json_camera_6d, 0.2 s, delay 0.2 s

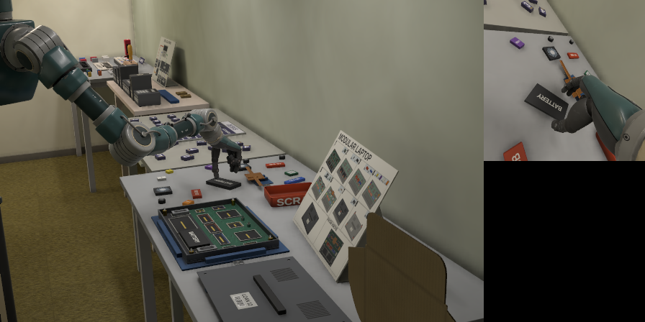R -54 34 2226, 4 96 28, 67 -23 71, 66, tips 15 6 125, 24 87 126, 7 87 125, -10 40 66, -22 39 59. Base. Camera 704, -4 -96 -28
{"arm": {"position": [-0.054, 0.034, 2.226], "rotation": [-0.743, -0.160, 0.650, 0.668, -0.232, 0.707], "gripper": 0.066, "thumb": [0.015, 0.006, 0.125], "index": [0.024, 0.087, 0.126], "middle": [0.007, 0.087, 0.125], "ring": [-0.010, 0.040, 0.066], "little": [-0.022, 0.039, 0.059]}, "base": [0.000, 0.000, 0.000]}

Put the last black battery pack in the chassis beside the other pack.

{"arm": {"position": [-0.059, 0.052, 2.246], "rotation": [-0.737, -0.163, 0.656, 0.675, -0.230, 0.701], "gripper": 0.066, "thumb": [0.015, 0.007, 0.125], "index": [0.024, 0.088, 0.126], "middle": [0.007, 0.086, 0.125], "ring": [-0.010, 0.040, 0.066], "little": [-0.021, 0.039, 0.059]}, "base": [0.000, 0.000, 0.000]}
